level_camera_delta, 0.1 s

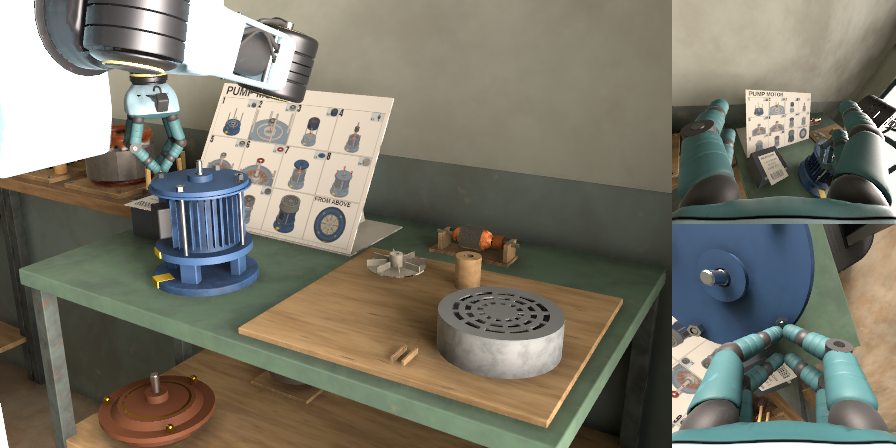R -301 285 1175, 0 100 0, -89 0 -45, 0, tips 16 -8 130, 19 6 129, -19 8 130, -19 -7 130. L -516 69 1338, 93 7 35, 35 -32 -88, 112, tips 19 66 131, 19 -66 131, -19 -66 131, -19 66 131. Base. Camera 472, 0 32 95, 100 1 0

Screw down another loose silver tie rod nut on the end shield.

R502494496500501500509t502495502i500506503m500504501r500495502 L502499498500500500500 B500500500
